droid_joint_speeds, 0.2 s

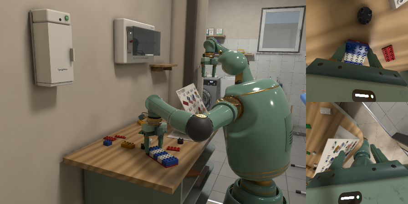R joints 164 50 -103 98 -112 151 19, 431 -271 1140, 0 1 -100, -49 -87 0, 77. L joints 117 97 -94 126 -127 116 -31, 391 439 848, 1 1 -100, -37 -93 -1, 62. Torso joints 157. Base. Camera -188 1291 1276, 56 -81 -20, -82 -57 2

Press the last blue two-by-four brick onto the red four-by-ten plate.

[0.00, -0.01, 0.00, -0.01, 0.00, 0.00, 0.00, 0.30, -0.02, 0.00, -0.02, 0.00, 0.01, -0.05, 0.02, 0.52, -0.001, 0.000, 0.000, 0.00]
